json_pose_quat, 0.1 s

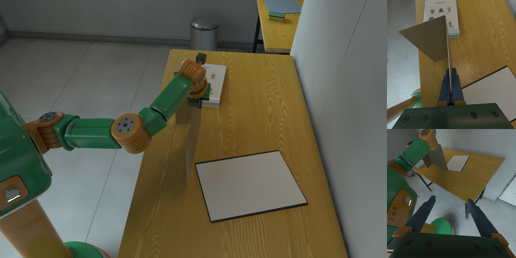R 334 -37 266, -6 82 -56, 96 -11 -27, 80. L 157 584 190, -33 39 -86, 76 65 0, 1. Camera 707 87 813, -54 47 -70, 65 76 1
{"right": {"position": [0.334, -0.037, 0.266], "rotation": [0.389, -0.700, -0.540, -0.259], "gripper": 0.080}, "left": {"position": [0.157, 0.584, 0.190], "rotation": [0.242, -0.404, -0.875, -0.113], "gripper": 0.001}}

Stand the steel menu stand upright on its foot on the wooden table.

{"right": {"position": [0.334, -0.039, 0.266], "rotation": [0.390, -0.699, -0.540, -0.260]}, "left": {"position": [0.177, 0.577, 0.219], "rotation": [0.192, -0.384, -0.895, -0.121], "gripper": 0.000}}
